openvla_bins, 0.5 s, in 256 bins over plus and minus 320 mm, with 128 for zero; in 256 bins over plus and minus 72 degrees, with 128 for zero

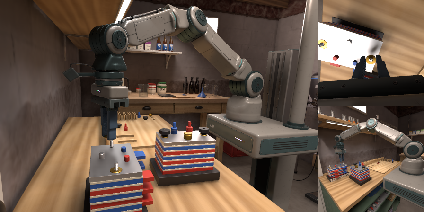R -126 68 507, -4 99 17, -63 -15 76, 23. Base. Camera 1180, 4 -98 -17

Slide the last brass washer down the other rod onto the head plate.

130 130 130 128 128 128 48 128 128 128
